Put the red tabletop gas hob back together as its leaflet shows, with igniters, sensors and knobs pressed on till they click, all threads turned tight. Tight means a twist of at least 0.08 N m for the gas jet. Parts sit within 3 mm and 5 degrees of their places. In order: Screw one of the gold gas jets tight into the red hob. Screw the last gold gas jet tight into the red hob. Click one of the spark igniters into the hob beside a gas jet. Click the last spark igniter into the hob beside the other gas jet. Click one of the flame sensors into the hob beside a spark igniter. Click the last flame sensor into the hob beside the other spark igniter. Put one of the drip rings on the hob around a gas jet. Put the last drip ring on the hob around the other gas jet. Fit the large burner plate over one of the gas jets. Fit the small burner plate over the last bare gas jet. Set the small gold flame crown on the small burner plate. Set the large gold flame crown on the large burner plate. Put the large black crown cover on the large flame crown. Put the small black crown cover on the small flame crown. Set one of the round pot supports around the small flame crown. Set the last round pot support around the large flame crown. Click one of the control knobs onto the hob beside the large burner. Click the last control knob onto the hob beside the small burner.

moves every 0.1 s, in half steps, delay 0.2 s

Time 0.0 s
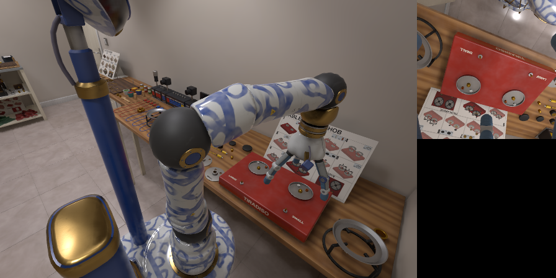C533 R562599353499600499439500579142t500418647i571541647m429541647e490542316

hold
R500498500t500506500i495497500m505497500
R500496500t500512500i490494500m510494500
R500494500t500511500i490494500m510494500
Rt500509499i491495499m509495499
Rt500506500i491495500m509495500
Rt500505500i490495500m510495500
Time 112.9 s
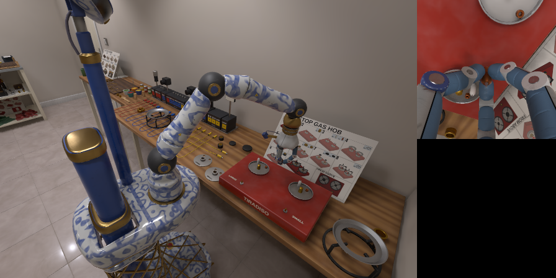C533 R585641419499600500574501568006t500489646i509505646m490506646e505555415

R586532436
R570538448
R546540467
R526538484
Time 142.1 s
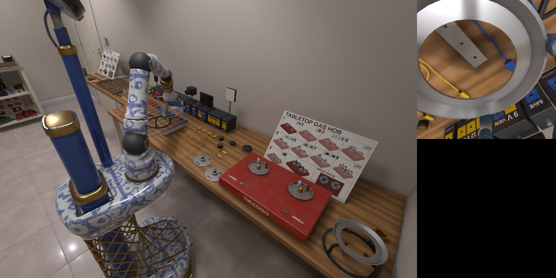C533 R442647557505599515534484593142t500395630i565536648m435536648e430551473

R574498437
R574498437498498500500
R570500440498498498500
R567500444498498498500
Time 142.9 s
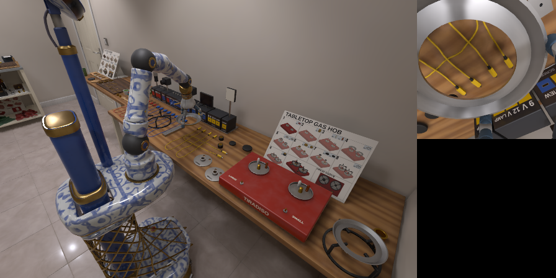C533 R474647531505599515530484594142t500395630i565536648m435536648e437545459

hold
hold
hold
hold
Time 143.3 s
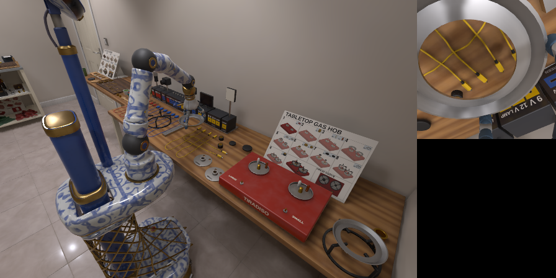C533 R477647528505599515530484594142t500395630i565536648m435536648e438545458

hold
B501496500
B501489500
B502481500
B504473499
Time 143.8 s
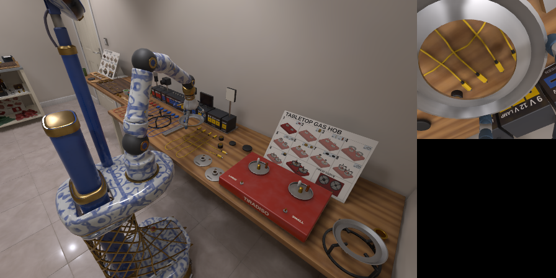C533 R477647528505599515530485594142t500395630i565536648m435536648e438545457

B505465499
B506458499
B506452499
B507446499
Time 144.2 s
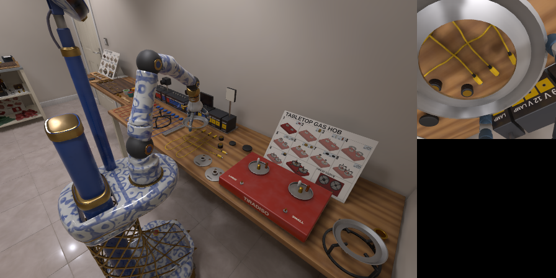C533 R485648521505599515530485594142t500395630i565536648m435536648e446545450

B508440499
B509436499
B509433499
B510431499
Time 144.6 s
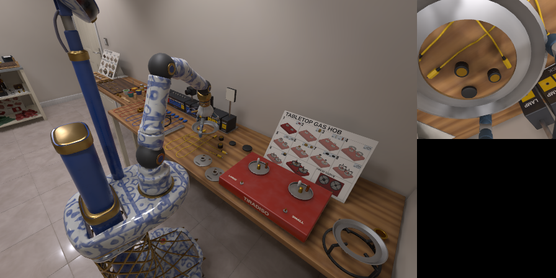C533 R501647504505599515530485594142t500395630i565536648m435536648e462545434

B510430499
B510429499
B509430499
B509431499
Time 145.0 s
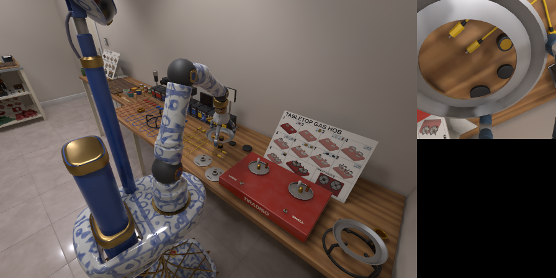C533 R522647484505599515531484594142t500395630i565536648m435536648e482545413

B509434499
B509438499
B508442499
B507447499
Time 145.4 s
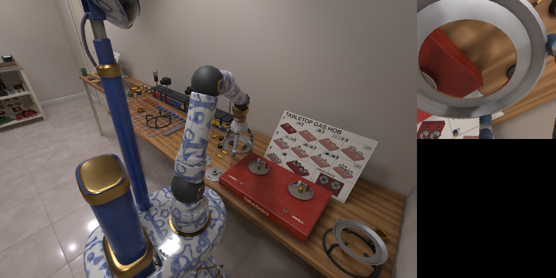C533 R540647465505599515531484594142t500395630i565536648m435536648e503545392

B506454499
B505461499
B505468499
B504475500
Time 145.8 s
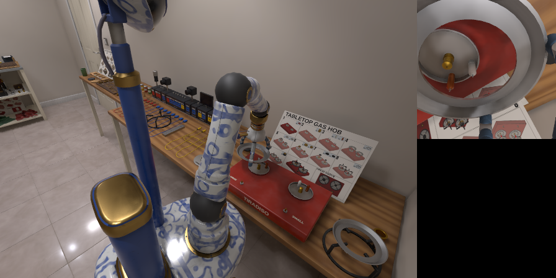C533 R559647446505599515531484594142t500395630i565536648m435536648e519545376

B502483500
B501492500
hold
hold
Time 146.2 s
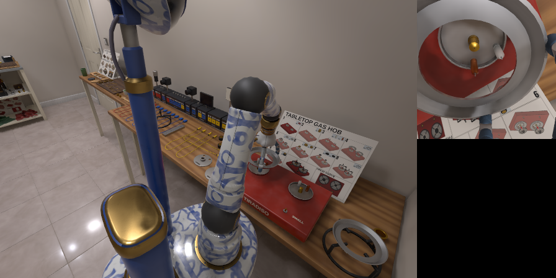C533 R567647438505599515531484594142t500395630i565536648m435536648e527545368

hold
hold
hold
R503508506
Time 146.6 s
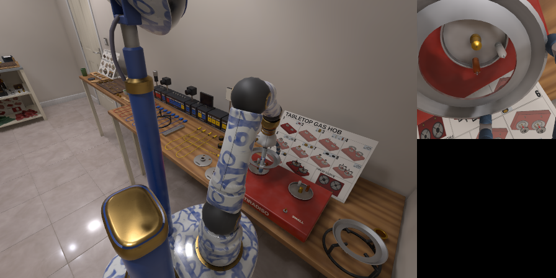C533 R567647438505599515531484594142t500395630i565536648m435536648e527545368

R505516509500498500500
R505516509
R503508506
R500502502
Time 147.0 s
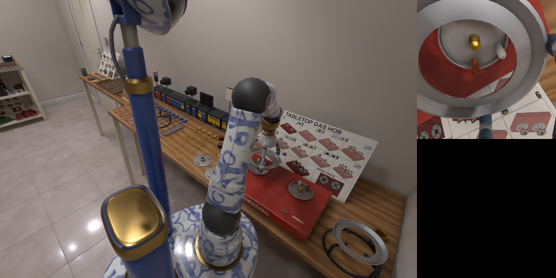C533 R568649439505599515531485594142t500395630i565536648m435536648e528546369

R500500500
hold
hold
hold
hold
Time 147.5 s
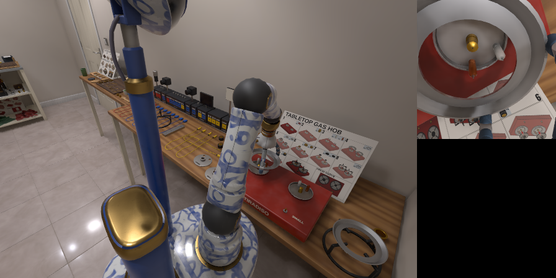C533 R568651440505599515530484594142t500395630i565536648m435536648e529546370

hold
R502498498
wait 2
R500500500
hold
R494502503
R484508504498500502500
R480518505496500503500
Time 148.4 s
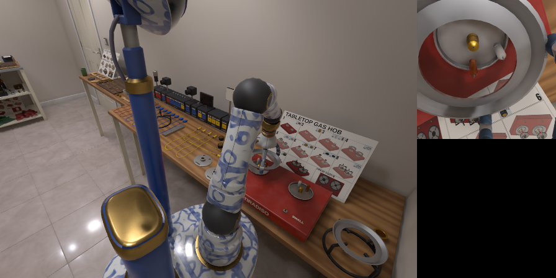C533 R568651439505599515530484594142t500395630i565536648m435536648e529546370

R490526501
R498532500
R500538498
R500536500
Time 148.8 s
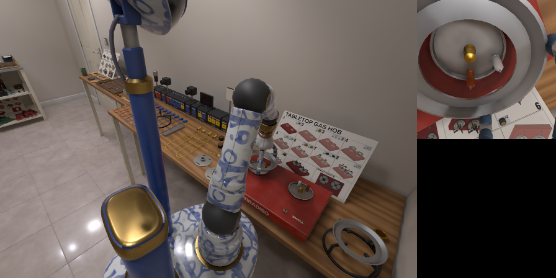C533 R565654440504599513531486594142t500395630i565536648m435536648e529547372

R500528500
R500520500
R500516500
R500512498
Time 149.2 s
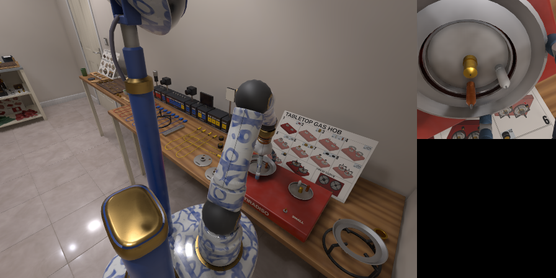C533 R565661440504599513531486594142t500395630i565536648m435536648e531549375

R500508498
hold
R500502500
hold
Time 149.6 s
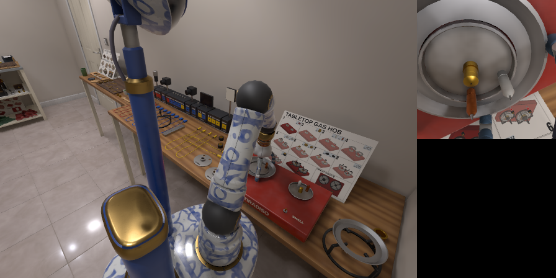C533 R565664440504599513531486594142t500395630i565536648m435536648e532550377

hold
Rt500501501i492497502m508497502
R500500500i497499501m503499501
Rt500500499i501500500m499500500
Rt500499498i501501500m499501500
Rt500498497i501501500m499501500
R500496498t500497497i502501500m498501500
R499488496t500495496i506504498m494504498
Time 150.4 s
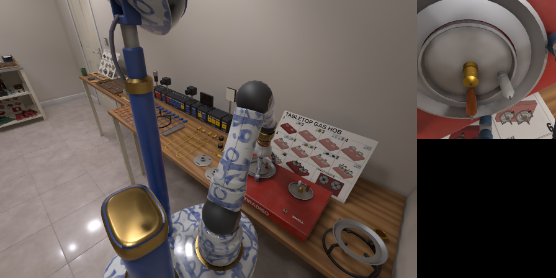C533 R565664440504599513531486594142t500394629i567537648m433537648e532550377

R499480494t500497498i516510490m483510489
R499472494t500497498i526516482m475516482
R499466496t500498499i523514484m478514484
R500468498i514509489m486509489
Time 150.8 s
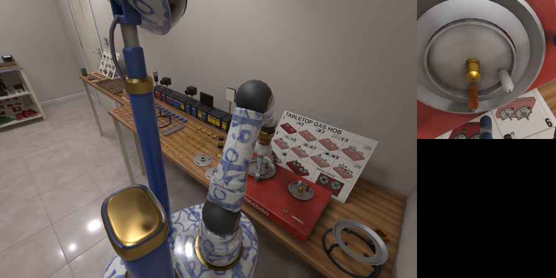C533 R565661439504599513531486594142t500392628i576543643m423543643e531549375

R500476498i505504495
R500488500
R500496500
hold
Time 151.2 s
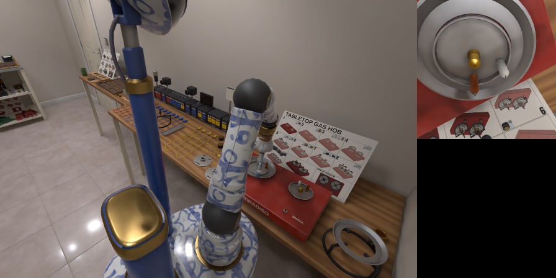C533 R565656439504599513531486594142t500391627i595555629m405555629e529547372

hold
R510500484t500501501i498499502m502499502
R523498464t500504503i495497504m505497504
R539496444500498500500t500503501i498499501m502499501
R549496431t500502501i498499502m502499502
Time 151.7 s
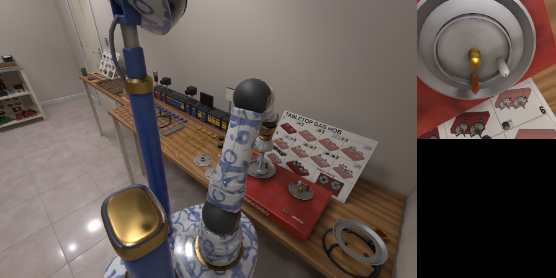C533 R565655439504599513531486594142t500391627i595555629m405555629e529547371

R559496413500498500500t500508505i490494507m510494507
R569494400500496498500t500503503i497498503m503498503
R574494391t500506505i492495506m508495506
R575496389500498500500t500497498i505503496m495503496
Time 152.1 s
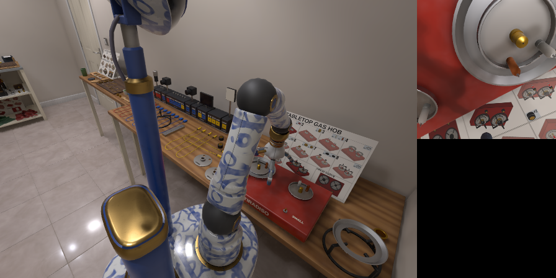C533 R575655424504599514529486595142t500395630i591552633m410552633e530545364

R575496389498498500500t500497498
R576494391
R575494389498498498500
R575496389500498498500
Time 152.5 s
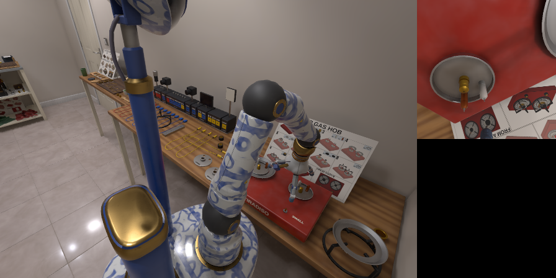C533 R591654401503599515527485595142t500397631i589551634m411551634e533544356

R575494389500498498500
R575494389498498500500
R576494391498496500500
R572496393
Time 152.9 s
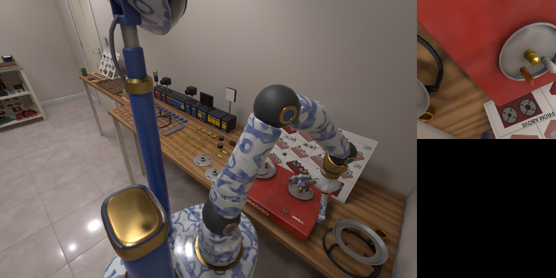C533 R605653381504599515525484595142t500395631i591553632m409552632e539545351

R565496402500498498500
R557496415
R544498435
R530498455498498498500
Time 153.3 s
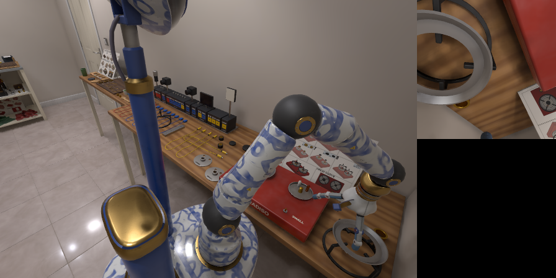C533 R622651356502599516523484596142t500395631i591553632m409552632e549549347

R517498473
R508500487
hold
R502498500
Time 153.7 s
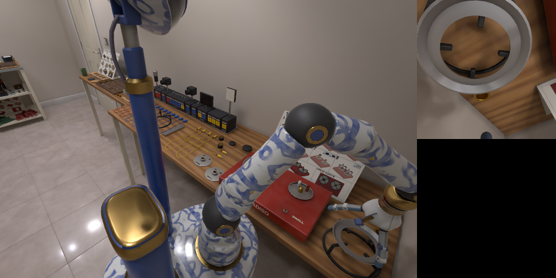C533 R629651345503599515521485596142t500395631i591553632m409552632e555552344

hold
hold
R499506510
R500514518
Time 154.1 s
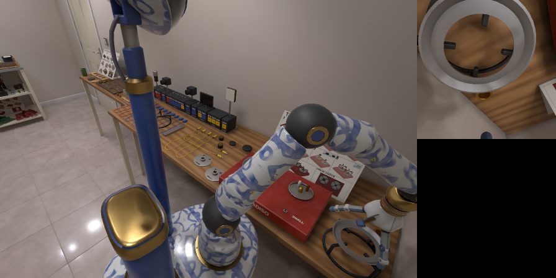C533 R630651345503599515521485596142t500395631i591553632m409552632e555552344

R500528512
R500540502
R500546500
R501544504
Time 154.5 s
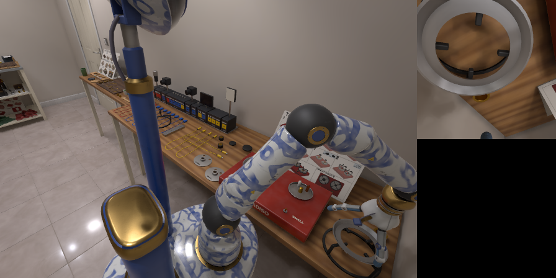C533 R630654347503599515522485596142t500395631i591553632m409552632e556552344

R501534508e516512510
R501522508
R501510504
hold
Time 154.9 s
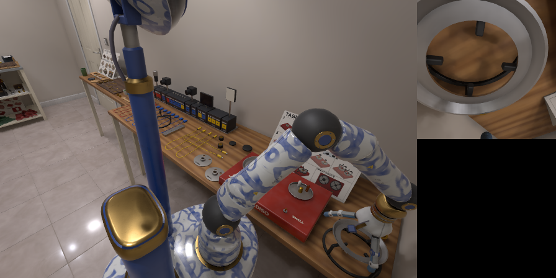C533 R630663348503599515522485596142t500395631i591553632m409552632e560555345

hold
hold
Ri494497505m506497505
Ri490494507m510494507
Ri490494507m510494507
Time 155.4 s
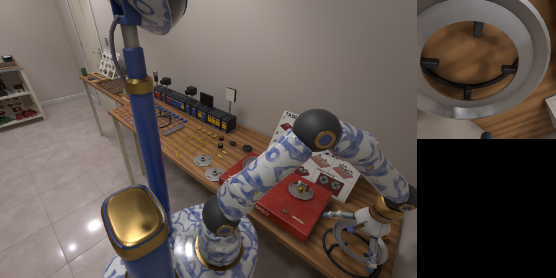C533 R630664348503599515522485596142t500395631i591553632m409552632e561556346

Ri490494507m510494507
Ri489494506m511494506
Ri489494506m511494506
Ri489494505m511494505
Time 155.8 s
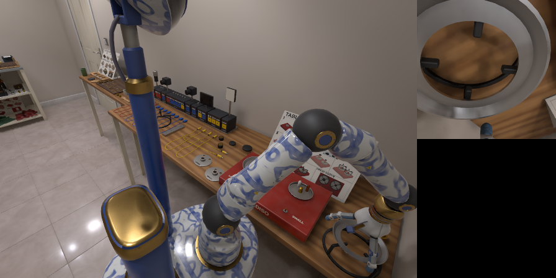C533 R630664348503599515522485596142t500395631i580546640m420546641e561556346

Ri489494504m511494504
Ri489493504m511494504
Ri489493503m511494503
Ri489493503m511493503
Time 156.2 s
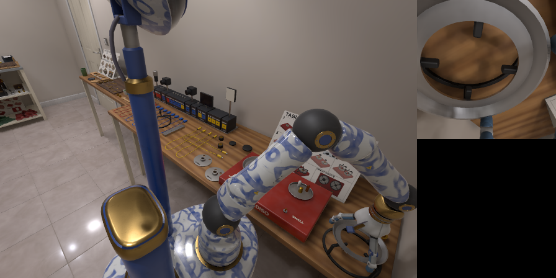C533 R630664348503599515522485596142t500395631i566539646m434539647e561556346

Ri488494503m511493503
Rt500502501
Ri489496502m511496502
R500500500i490496502
R500496500
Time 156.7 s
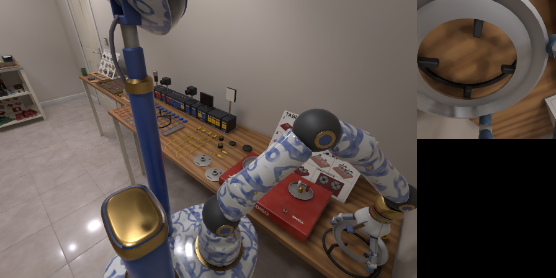C533 R630664348503599515521485596142t500394630i564535648m436535648e561556346

R500490500
R500486500
R500484500
hold
hold
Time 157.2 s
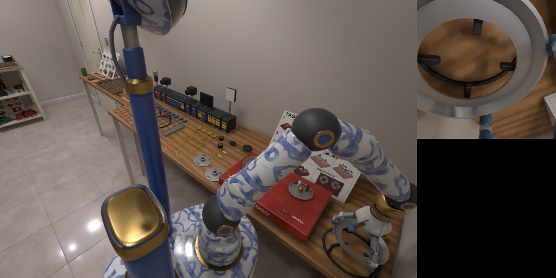C533 R630662348503599515522485596142t500394630i564535647m436536647e560555346

R500498500
hold
R500494500
R498480502
R495462509
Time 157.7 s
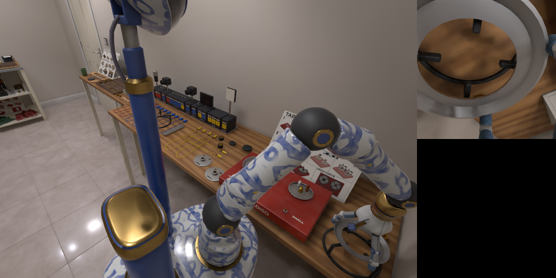C533 R630661348503599515522485596142t500394630i564535647m436536647e559555346

R486450528500494500500
R475448550500490500500
R465458569500484500500
R459470580500482502500
